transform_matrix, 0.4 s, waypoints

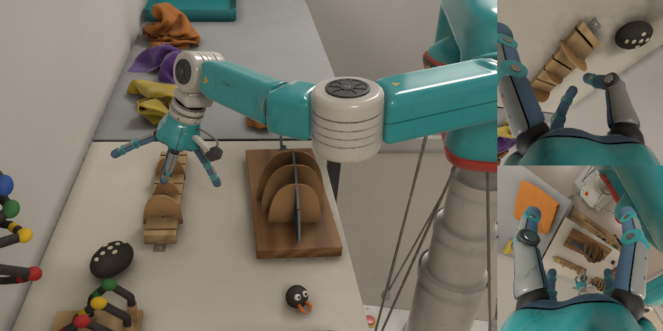R 248 -80 440, 0 0 -100, 0 100 0, 126, tips 0 -73 123, 72 0 123, 0 72 123, -72 0 123. L 630 292 119, 33 7 -94, -20 98 0, 17, tips 0 15 123, 96 0 109, 0 -15 123, -96 0 108. Camera 333 1101 682, 15 -83 -54, -98 -18 1
right matrix: -1.000 -0.001 -0.002 0.248 -0.001 1.000 0.000 -0.080 0.002 0.000 -1.000 0.440; gripper: 0.126; thumb: 0.000 -0.073 0.123; index: 0.072 0.000 0.123; middle: 0.000 0.072 0.123; ring: -0.072 0.000 0.123
left matrix: -0.921 -0.203 0.331 0.630 -0.192 0.979 0.068 0.292 -0.338 -0.001 -0.941 0.119; gripper: 0.017; thumb: 0.000 0.015 0.123; index: 0.096 0.000 0.109; middle: 0.000 -0.015 0.123; ring: -0.096 0.000 0.108

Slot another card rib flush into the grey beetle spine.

right matrix: -1.000 -0.001 -0.001 0.248 -0.001 1.000 0.000 -0.080 0.001 0.000 -1.000 0.440
left matrix: -0.919 -0.205 0.336 0.639 -0.192 0.979 0.070 0.298 -0.343 0.000 -0.939 0.067; index: 0.096 0.000 0.108; middle: 0.000 -0.016 0.123; ring: -0.097 0.000 0.109
